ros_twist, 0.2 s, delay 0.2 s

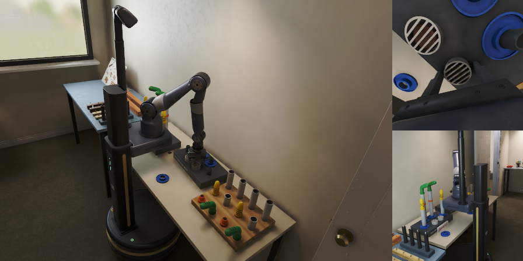R 238 -262 78, 0 0 -100, 88 -48 0, 76. Base. Camera -612 -1268 1085, 55 67 -49, 80 -60 8

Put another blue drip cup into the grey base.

twist: {linear: {x: 0.002, y: -0.002, z: 0.023}, angular: {x: 0.00, y: 0.00, z: -0.05}}
gripper: {position: 0.076}
cmd_vel: {linear: {x: 0.000, y: 0.000}, angular: {z: 0.00}}
